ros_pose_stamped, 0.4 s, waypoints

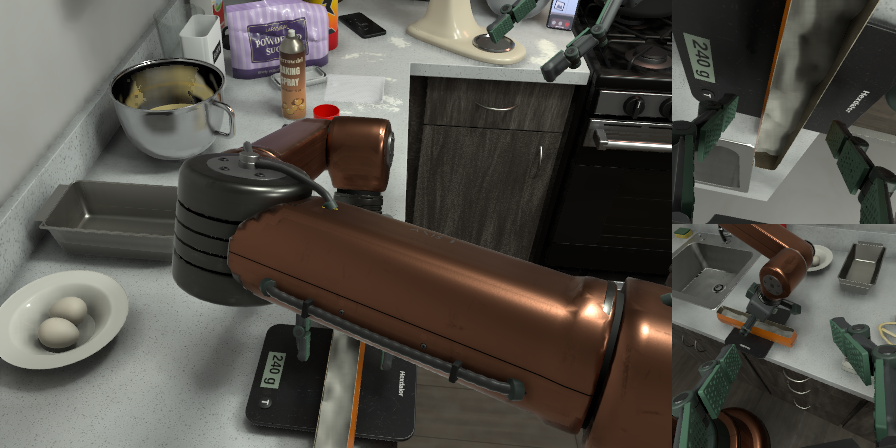R 509 -122 387, 20 80 -57, 98 -18 8, 96. L 467 206 71, -38 41 -83, -73 -69 0, 96. Camera 53 567 739, 60 -49 -64, -63 -78 1
right_pose: {position: {x: 0.5089, y: -0.1225, z: 0.3868}, orientation: {x: -0.670, y: -0.581, z: -0.378, w: 0.266}}
right_gripper: {position: 0.0960}
left_pose: {position: {x: 0.4675, y: 0.2058, z: 0.0714}, orientation: {x: -0.879, y: 0.377, z: 0.268, w: 0.116}}
left_gripper: {position: 0.0955}

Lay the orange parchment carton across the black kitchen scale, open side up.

right_pose: {position: {x: 0.5088, y: -0.1227, z: 0.3868}, orientation: {x: -0.670, y: -0.581, z: -0.379, w: 0.266}}
left_pose: {position: {x: 0.4870, y: 0.1857, z: 0.1724}, orientation: {x: -0.879, y: 0.377, z: 0.268, w: 0.116}}
left_gripper: {position: 0.1097}
